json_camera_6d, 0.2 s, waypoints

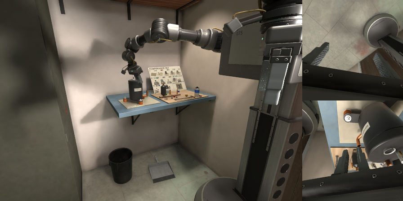R -87 -147 1085, 34 75 56, -72 -18 67, 20. L 250 -20 304, 2 96 29, 53 -26 81, 110. Base. Camera 356, -3 -96 -28
{"right": {"position": [-0.087, -0.147, 1.085], "rotation": [-0.610, 0.631, -0.480, -0.718, -0.183, 0.672], "gripper": 0.020}, "left": {"position": [0.250, -0.020, 0.304], "rotation": [-0.848, -0.134, 0.513, 0.530, -0.256, 0.809], "gripper": 0.110}, "base": [0.000, 0.000, 0.000]}

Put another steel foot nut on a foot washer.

{"right": {"position": [-0.059, -0.164, 1.098], "rotation": [-0.860, 0.509, -0.040, -0.205, -0.272, 0.940], "gripper": 0.025}, "left": {"position": [0.250, -0.021, 0.305], "rotation": [-0.847, -0.135, 0.513, 0.530, -0.254, 0.809], "gripper": 0.110}, "base": [0.000, 0.000, 0.000]}
